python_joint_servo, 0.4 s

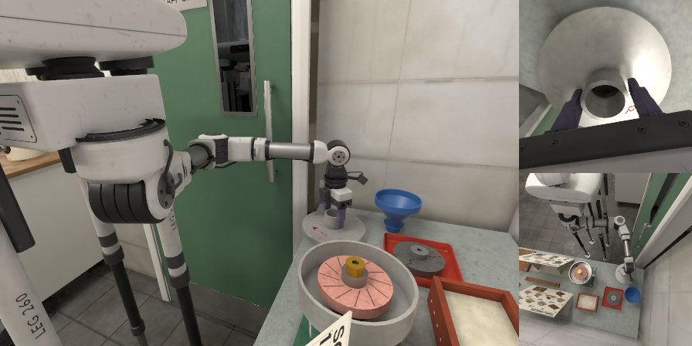R joints -110 84 94 93 96 86 154, 488 484 45, 0 0 -100, 67 -74 0, 64. Torso joints 655. Base. Camera 595 -263 513, -40 83 -38, 91 42 -5
arm.servo_j([-1.915, 1.460, 1.636, 1.621, 1.684, 1.507, 2.696])
arm.gripper.move(0.064)
torso.move(0.655)
base.move(0.000, 0.000, 0.000)

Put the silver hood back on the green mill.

arm.servo_j([-1.915, 1.466, 1.629, 1.621, 1.674, 1.514, 2.693])
arm.gripper.move(0.046)
